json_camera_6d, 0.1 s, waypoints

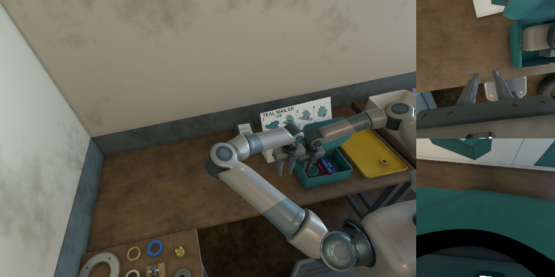R 534 179 1274, 11 70 71, 98 -20 3, 12. L 369 162 1112, 12 70 71, 98 -20 3, 39. Base. Camera 1101, -11 -70 -71
{"right": {"position": [0.534, 0.179, 1.274], "rotation": [-0.162, -0.690, 0.706, 0.980, -0.195, 0.035], "gripper": 0.012}, "left": {"position": [0.369, 0.162, 1.112], "rotation": [-0.164, -0.688, 0.707, 0.980, -0.198, 0.034], "gripper": 0.039}, "base": [0.000, 0.000, 0.000]}

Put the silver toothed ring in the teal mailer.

{"right": {"position": [0.534, 0.178, 1.274], "rotation": [-0.170, -0.687, 0.707, 0.979, -0.200, 0.041], "gripper": 0.019}, "left": {"position": [0.369, 0.162, 1.111], "rotation": [-0.164, -0.688, 0.707, 0.980, -0.197, 0.035], "gripper": 0.039}, "base": [0.000, -0.001, 0.000]}
